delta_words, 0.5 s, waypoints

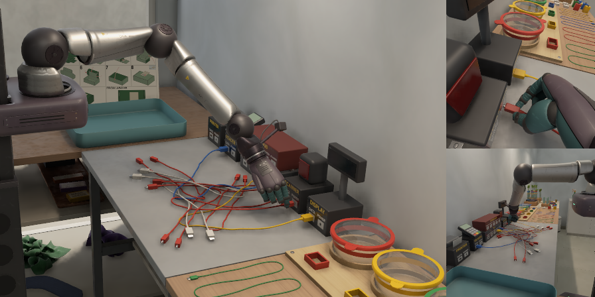R 196 766 1603, 39 90 18, 30 6 -95, 0, tips 13 37 124, 16 58 125, 7 45 63, -10 43 56, -22 42 51. Base. Camera 799, 1 36 93, 100 -4 0

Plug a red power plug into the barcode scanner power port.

R right 8 up 3 away 5 tipnear 1 tipleft 3t508534482i507466482m499500500r499499500l500500500 B500500500
